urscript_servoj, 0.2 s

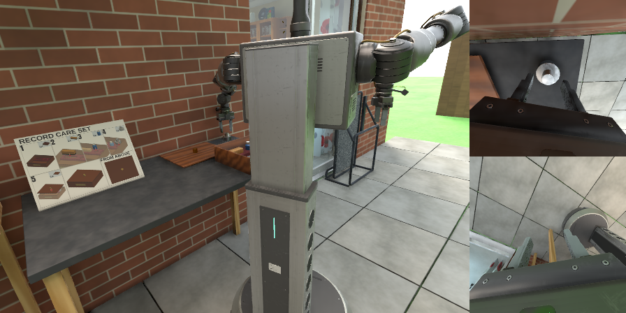R joints 109 28 -123 101 -64 12 -133, 537 -239 182, 0 0 -100, -91 -41 0, 62. L joints 83 45 -122 29 -66 29 137, 543 651 67, 0 0 -100, 83 -56 -1, 55. Torso joints 777. Base. Camera -832 -285 491, 79 51 -35, 52 -85 -7
servoj([1.9020, 0.4843, -2.1395, 1.7556, -1.1188, 0.2140, -2.3270]) # right
rq_move(111) # right
servoj([1.4516, 0.7854, -2.1305, 0.4980, -1.1515, 0.5032, 2.3985]) # left
rq_move(127) # left
set_torso([0.777])
set_base([0.000, 0.000, 0.0000])

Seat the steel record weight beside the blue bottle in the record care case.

servoj([1.3948, 0.7480, -2.1593, 0.4288, -1.1016, 0.5591, 2.4093]) # left
set_base([0.000, 0.000, 0.0005])
